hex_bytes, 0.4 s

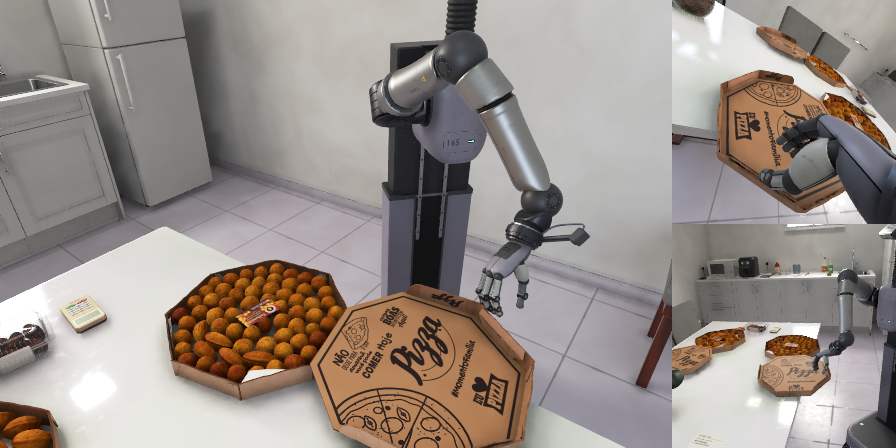R 291 535 626, 10 95 -29, -93 -1 -36, 36, tips 13 15 104, 18 64 105, 3 64 105, -10 64 102. Camera 642, -2 49 87, 100 4 0

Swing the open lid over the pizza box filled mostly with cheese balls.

7BE7DCA918507E18189077FF81B8008007E68078007E58008007E8800
